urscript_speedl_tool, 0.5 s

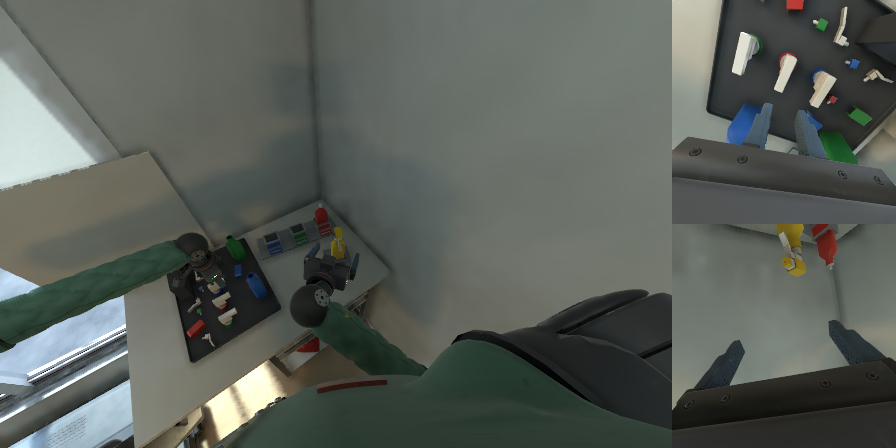R 5 553 373, 28 35 89, -95 0 30, 110. L -417 743 380, 0 100 1, -71 0 70, 31. Base. Camera 901, 0 75 66, 100 0 0

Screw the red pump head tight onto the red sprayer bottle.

speedl(in_tool([0.000, 0.000, 0.000, 0.00, 0.00, 0.00]), a=5) # right
rq_move(0) # right
speedl(in_tool([0.080, -0.005, 0.063, 0.01, 0.01, 0.31]), a=5) # left
rq_move(184) # left
set_base([0.000, 0.000, 0.000])
